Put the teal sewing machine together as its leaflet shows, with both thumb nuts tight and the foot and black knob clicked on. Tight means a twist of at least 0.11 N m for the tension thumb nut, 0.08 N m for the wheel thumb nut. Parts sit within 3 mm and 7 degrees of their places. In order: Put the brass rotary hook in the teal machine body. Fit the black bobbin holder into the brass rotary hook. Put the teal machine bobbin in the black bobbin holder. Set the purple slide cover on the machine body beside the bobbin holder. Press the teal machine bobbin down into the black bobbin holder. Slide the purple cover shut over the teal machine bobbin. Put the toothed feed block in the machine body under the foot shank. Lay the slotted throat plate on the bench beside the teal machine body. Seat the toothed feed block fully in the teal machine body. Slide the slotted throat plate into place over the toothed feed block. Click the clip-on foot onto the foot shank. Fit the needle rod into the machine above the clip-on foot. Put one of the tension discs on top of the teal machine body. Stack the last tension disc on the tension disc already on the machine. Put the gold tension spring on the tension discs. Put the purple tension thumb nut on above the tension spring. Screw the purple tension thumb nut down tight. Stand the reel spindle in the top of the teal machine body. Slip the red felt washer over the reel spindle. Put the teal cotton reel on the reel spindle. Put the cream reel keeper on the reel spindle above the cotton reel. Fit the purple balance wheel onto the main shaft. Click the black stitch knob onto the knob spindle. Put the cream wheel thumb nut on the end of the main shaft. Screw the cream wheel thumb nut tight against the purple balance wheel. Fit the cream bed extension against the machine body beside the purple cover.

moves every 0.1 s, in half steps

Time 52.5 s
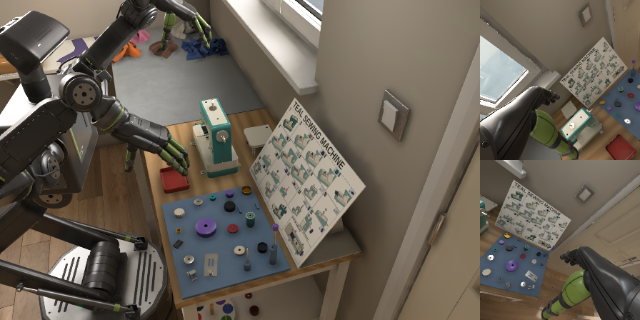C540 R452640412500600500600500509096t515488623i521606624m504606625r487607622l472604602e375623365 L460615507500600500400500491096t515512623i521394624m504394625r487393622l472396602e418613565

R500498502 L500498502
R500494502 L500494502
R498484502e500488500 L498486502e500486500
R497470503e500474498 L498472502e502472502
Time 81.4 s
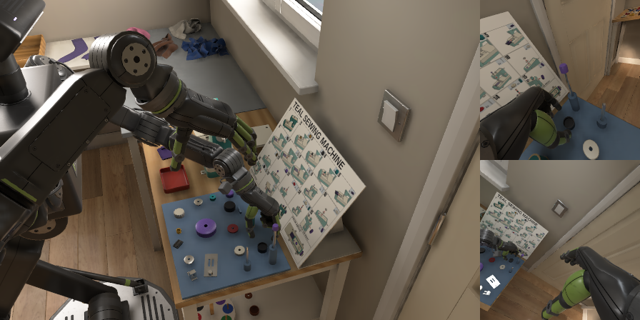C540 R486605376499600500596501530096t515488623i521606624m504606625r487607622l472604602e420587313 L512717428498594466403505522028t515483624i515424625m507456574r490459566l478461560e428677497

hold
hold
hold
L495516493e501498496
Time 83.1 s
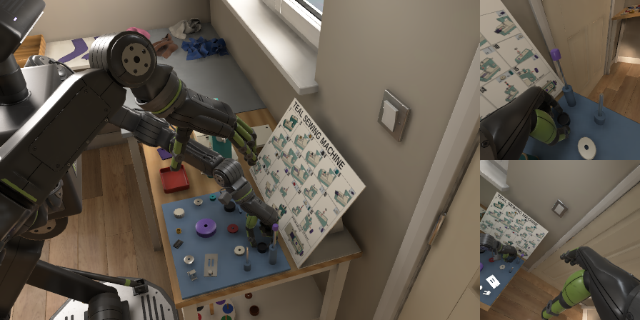C540 R486605376499600500596501530096t515488623i521606624m504606625r487607622l472604602e420587313 L511724426497594465403505522016t515475624i515432625m507456574r490459566l478461560e428676496

Lt500496500i500505500
Lt500499500i500501500
Lt501493498i501507498m500500499r500500499l501500499
Lt501487496i502513496m500500497r500500497l501500497
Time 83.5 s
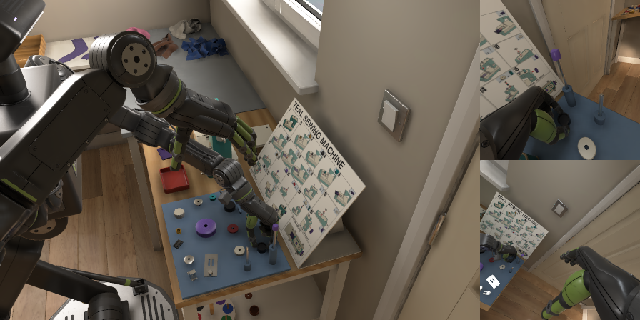C540 R486605376499600500596501530096t515488623i521606624m504606625r487607622l472604602e420587313 L511724426498594465403505522013t515473624i515435625m507456573r490459565l479461559e429676496

Lt502482495i503517495
Lm500500497r500500497
L498494502t501486497i502514496m500500497r500500497l501500497
L493478503t500492498i500509498m500500497
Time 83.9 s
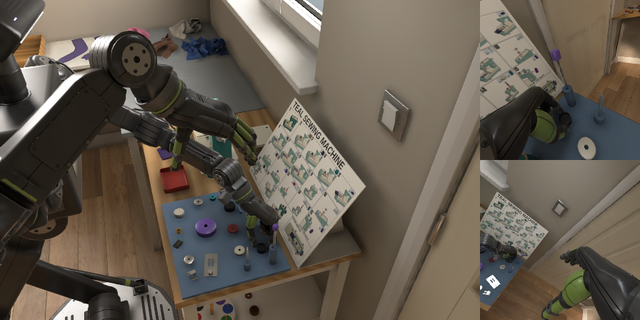C540 R486605376499600500596501530096t515488623i521606624m504606625r487607622l472604602e420587313 L511724426497594465403505522010t515472624i516436625m507456570r491459562l479461556e428676497

L486462509t500494498i500507498m500500497r499500497
L464452527500504500500m500500497r499500497l500500498
L441452545500508500500t501492498m500500497
L426458558500508502500m500500497r500499498l500499498
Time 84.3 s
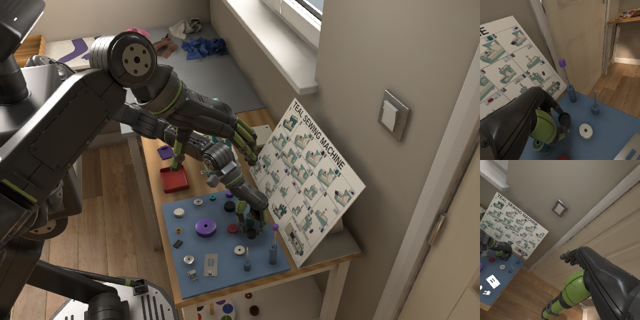C540 R486605376499600500596501530096t515488623i521606624m504606625r487607622l472604602e420587313 L502714433497594465403506525012t515473624i515436625m507456566r490460559l479461553e425677507

L421464565500508502500t501489498i501509498m500500497r500499498e457498587
L420468567500508502500t501488497i502511497m500499498
L422472567500508502500t501487497i502513496m500499498r500499499l500499499
L424476569500508502500t501486496i502515495r500499499
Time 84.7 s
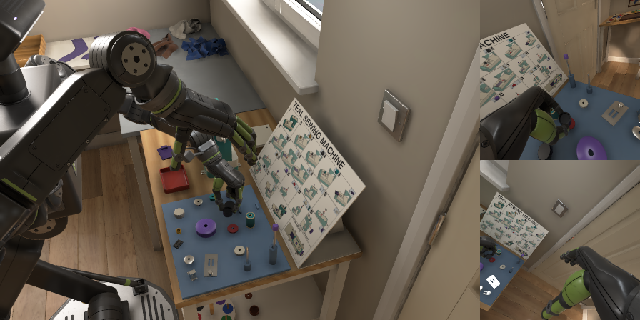C540 R486605376499600500595501530096t515488623i521606624m504606625r487607622l472604602e420587313 L486708447495594466405506530011t515472624i515436625m507455563r490459557l479459552e414676525

L423478573500508502500t501484495i502517494l500499499
L425478574500508502500i503516495r500499499l500499499
L426480576500508502500
L428482577500508500500r499499499
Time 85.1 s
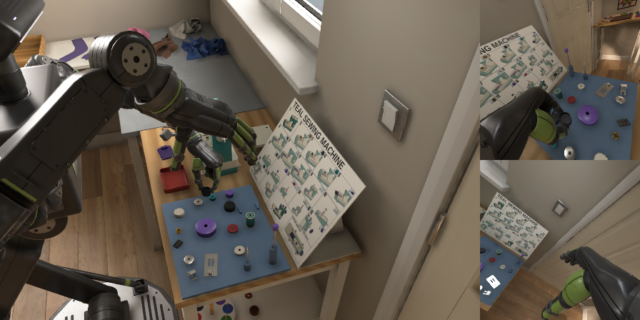C540 R486605376499600500595501530096t515488623i521606624m504606625r487607622l472604602e420587313 L470703464493594466406506535011t515471624i516436625m507455563r490458556l478458551e399672541

L430484579498508500500
L431484581498508502500e417444564
L433484582500508502500
L435486582500510502500
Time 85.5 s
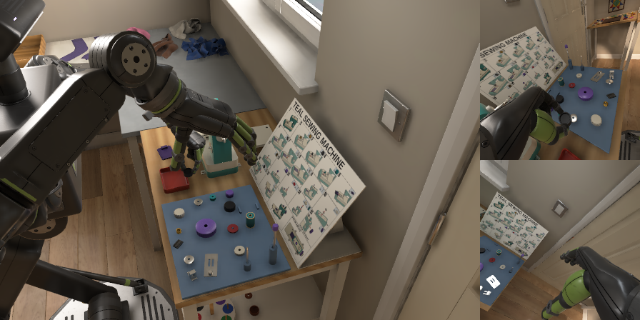C540 R486605376499600500596501530096t515488623i521606624m504606625r487607622l472604602e420587313 L455700481491594466409506540011t515471624i516436625m507455563r489457556l478458551e381661555

L437488585500510502500
L440490587500508500500
L442490588500508500500
L446492589500508502500
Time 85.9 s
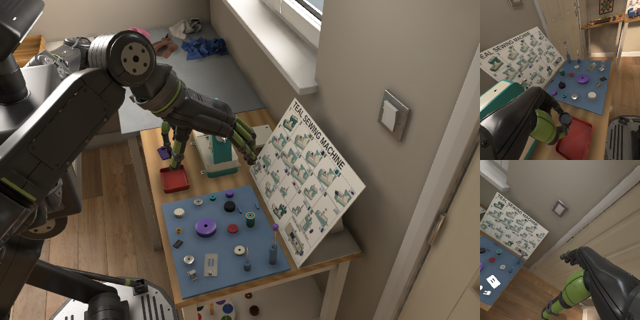C540 R485604376499600500596501530096t515488623i521606624m504606625r487607622l472604602e420587313 L442698500489594467411505546010t515471624i516436625m507455563r489457556l478458551e362645561

L450494589500508502500
L455496595500510500500t503484496
L461498596500510500500
L467502597500510502500
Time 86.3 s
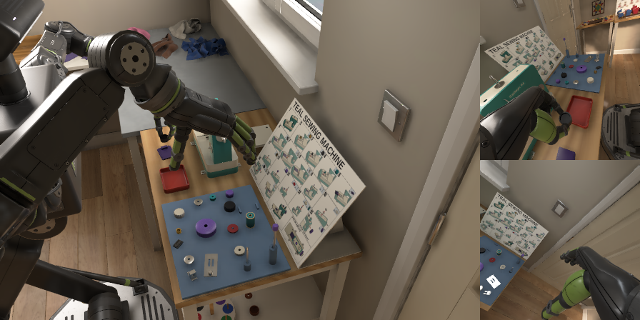C540 R485604376499600500596501530096t515488623i521606624m504606625r487607622l472604602e420587313 L433698521487594468414505551011t516471624i516436625m507455563r489457556l478458551e351632561

L477506597500512502500t501487497i501513496
L493512599500512500500t501489497i501512496
L510516598500512500500t501487496i502513496
L534522589500512500500t501485495i502515495
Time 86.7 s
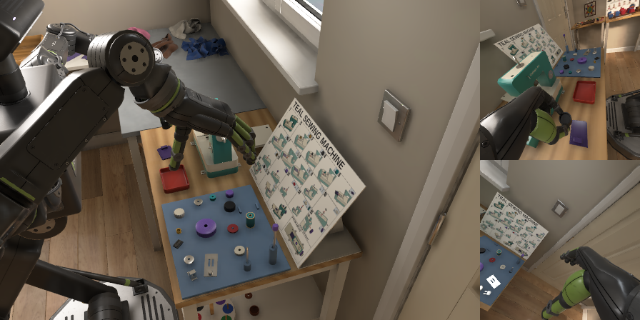C540 R485604376499600500596500530096t515488623i521606624m504606625r487607622l472604602e420587313 L433701543484594469419505558011t516472624i515436625m507455563r489457556l478458551e352634562

L557528576502512500500t501483495e578574500
L578530554502510500500t501484495i502516495
L592530536502508500500
L598528519502506502500
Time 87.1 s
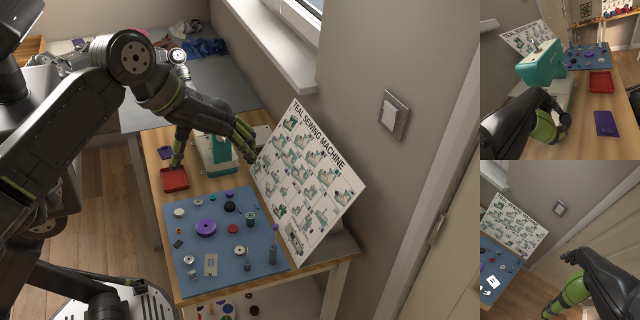C540 R485604376499600500596500530096t515488623i521606624m504606625r487607622l472604602e420587313 L450708554482593470423506563010t516471624i515436625m507455563r489457556l478458551e371650560

L596522508502504500500
L578514500
L556508498504502501500
L529502498
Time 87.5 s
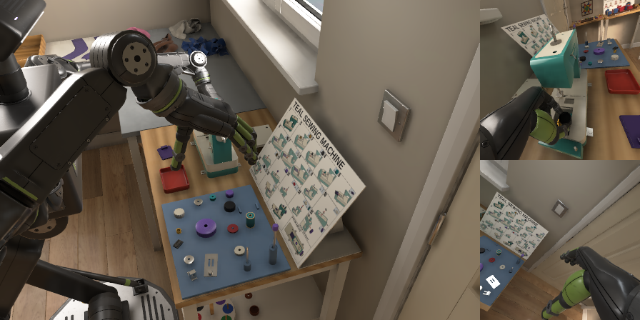C540 R486605376499600500596501530096t515488623i521606624m504606625r487607622l472604602e420587313 L465711555481594470424505565010t516471624i515436625m507455563r489457556l478458551e392655554

Lt500487497i502514496
Lt500492499i501508498
Lt500494499i501507498
L500498500
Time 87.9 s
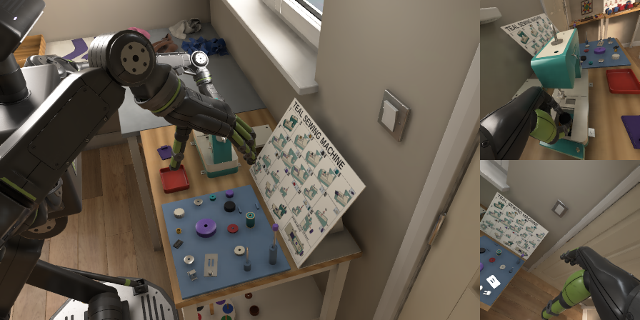C540 R485604376499600500596501530096t515488623i521606624m504606625r487607622l472604602e420587313 L465711555481594471424504565012t515472625i515436625m507455563r489457556l478458551e394655554

Lm500500501r500500501
hold
hold
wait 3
L498498498
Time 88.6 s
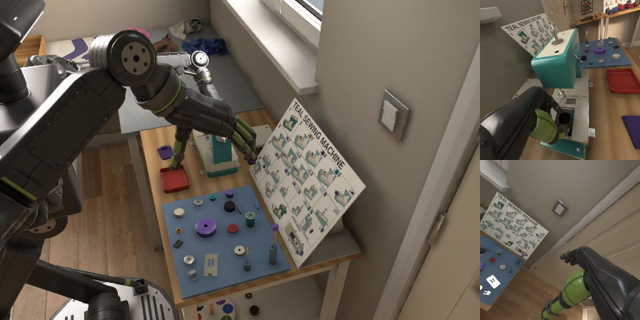C540 R486604376499600500596501530096t515488623i521606624m504606625r487607622l472604602e420587313 L466711555481594471424504565012t515472625i515436625m507455563r490457557l478458551e394655553

hold
hold
hold
L498500500
L500504498
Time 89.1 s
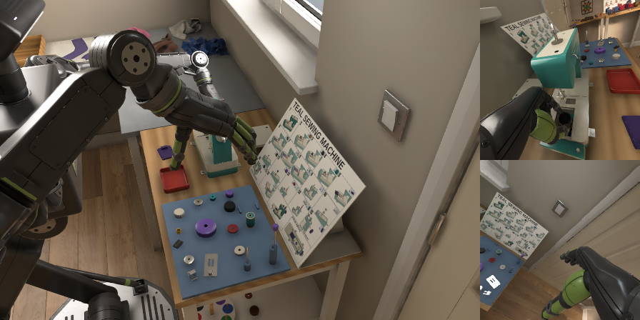C540 R486605376499600500596501530096t515488623i521606624m504606625r487607622l472604602e420587313 L466711555481594471424504565012t515472625i515436625m507455563r490457557l478458551e394655553

L502506498
L502508498
L502508498
L502508498502500498500
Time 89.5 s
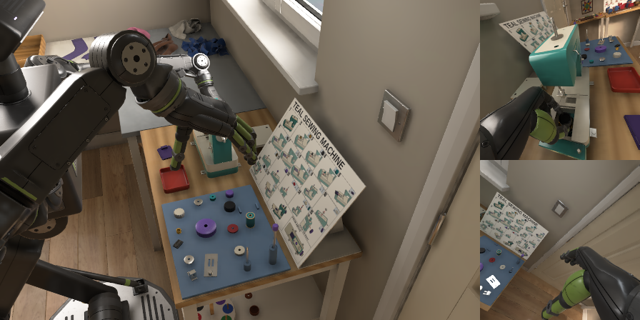C540 R486605376499600500596501530096t515488623i521606624m504606625r487607622l472604602e420587313 L467714555481594471424504565012t515472625i515436625m507455563r490457557l478458551e395656553

L502506498
L502506498
L502508498
L502508500
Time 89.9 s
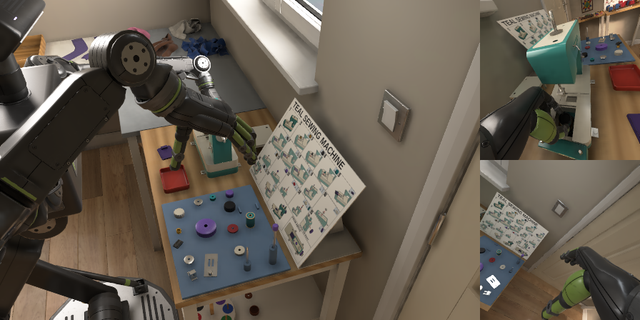C540 R486605376499600500596501530096t515488623i521606624m504606625r487607622l472604602e420587313 L467716555481594472424504565012t515472625i515436625m507455563r490457557l478458551e396657552

L500504500
L500502498
hold
L498500500
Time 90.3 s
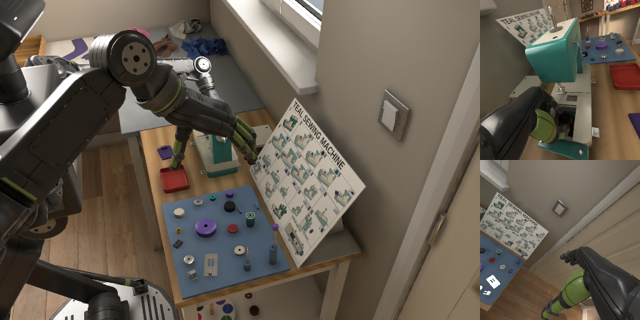C540 R486605376499600500596501530096t515488623i521606624m504606625r487607622l472604602e420587313 L468717555481594472424504565012t515472625i515436625m507455563r490457557l478458551e397657551

L498500500
L498502500
hold
L498502500
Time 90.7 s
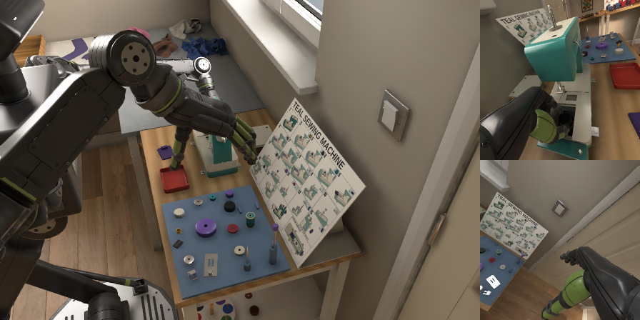C540 R486604376499600500596501530096t515488623i521606624m504606625r487607622l472604602e420587313 L468717555481594472424504565012t515472625i515436625m507455563r490457557l478458551e397657551

Lt500491497
L498498500t500490497i501508498r500499499
Lt501488497i502510498
Lm500500499
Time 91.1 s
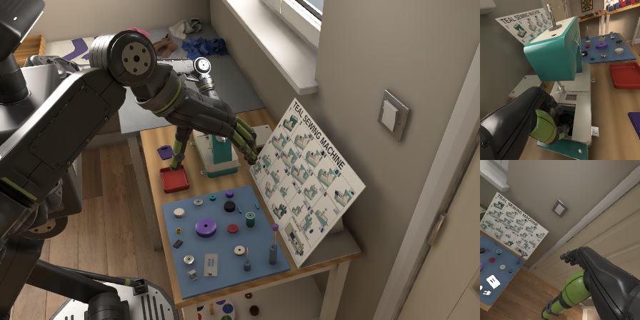C540 R486605376499600500596501530096t515488623i521606624m504606625r487607622l472604602e420587313 L468718555481594472424504565011t515472624i516436625m507455563r490457556l478458551e397658551

hold
Li501511496
hold
Lt502490498i501510497
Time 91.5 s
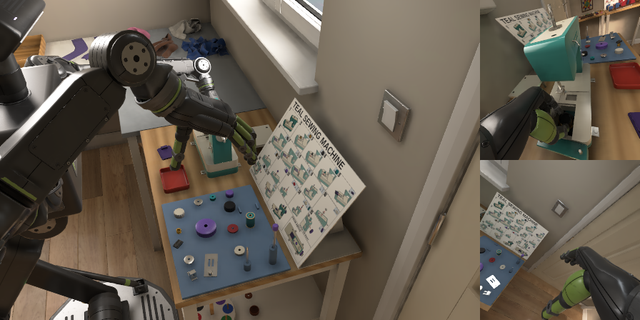C540 R486605376499600500596501530096t515488623i521606624m504606625r487607622l472604602e420587313 L468717555481594472424504565011t515472624i515436625m507455562r490457556l478458551e397658551

L500494500t501493498i501506498
L500488500i501506499m500500501
L498486498
Ll500500501
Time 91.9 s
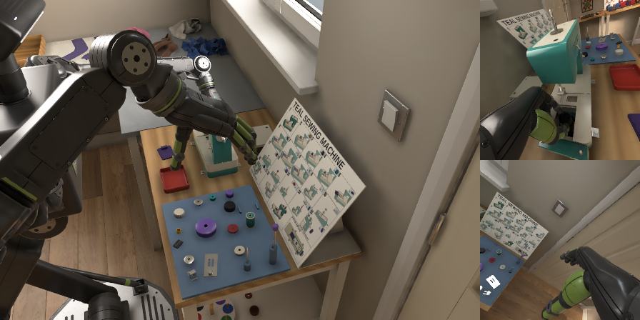C540 R486605376499600500596501530096t515488623i521606624m504606625r487607622l472604602e420587313 L468716555481594472424504565011t515471624i515435625m507455563r490457556l478458551e397657552

hold
hold
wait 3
L498498500
L500500502500500502500
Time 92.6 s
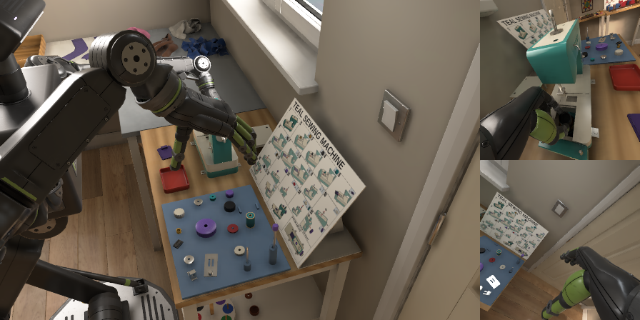C540 R486605376499600500596501530096t515488623i521606624m504606625r487607622l472604602e420587313 L468716555481594472424504565011t515471624i515435626m507455563r490457556l478458552e397657552

L500504502
hold
L498500500
L498500500
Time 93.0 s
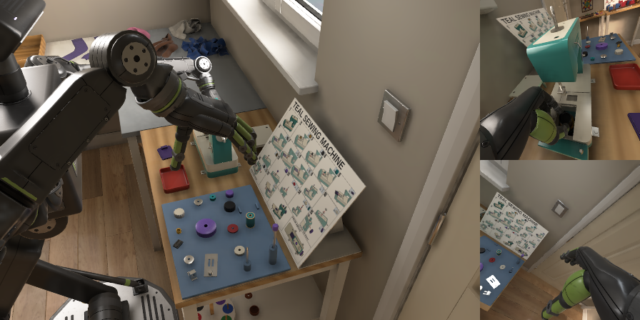C540 R486605376499600500596501530096t515488623i521606624m504606625r487607622l472604602e420587313 L468717555480594472424504565011t515471624i515435626m507455563r490457556l478458552e398657551

hold
L500500500
L500502500
hold
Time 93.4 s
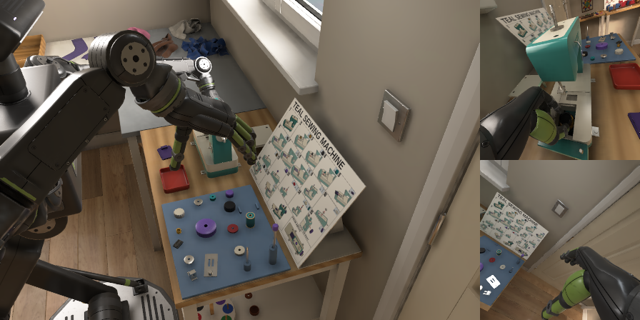C540 R485604376499600500596501530096t515488623i521606624m504606625r487607622l472604602e420587313 L468717555480594472424504565011t515472624i516436625m507455563r490457556l478458552e399657551

L498498500t501491498i501510497l501500500
hold
Lt501490498
hold
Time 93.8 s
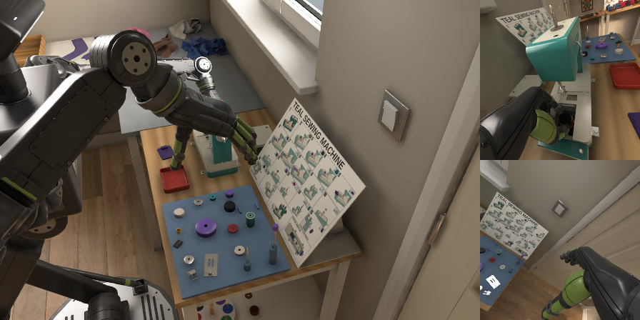C540 R486605376499600500596501530096t515488623i521606624m504606625r487607622l472604602e420587313 L468717555480594472424504565011t515472624i516437625m507455563r490457556l478458551e398657551

hold
hold
L498492500
L498488498
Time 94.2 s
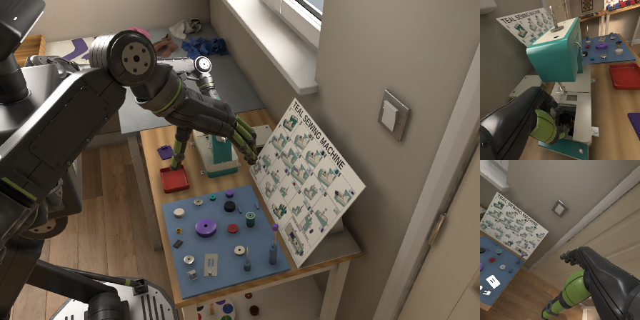C540 R486605376499600500596501530096t515488623i521606624m504606625r487607622l472604602e420587313 L468716555480594472424504565011t515472624i515436625m507455563r490457556l478458551e398657551

L498490498t501492498i501507498m499500499l500500499
Lm499500500
Ll501500500
Lt500492498r500500501l501500501
hold
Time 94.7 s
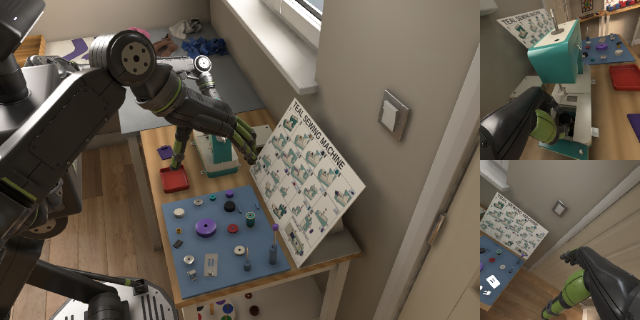C540 R486605376499600500596501530096t515488623i521606624m504606625r487607622l472604602e420587313 L468716555480594472424504565011t515472624i515436625m506455563r490457556l478458551e398657551

hold
hold
hold
L500500500
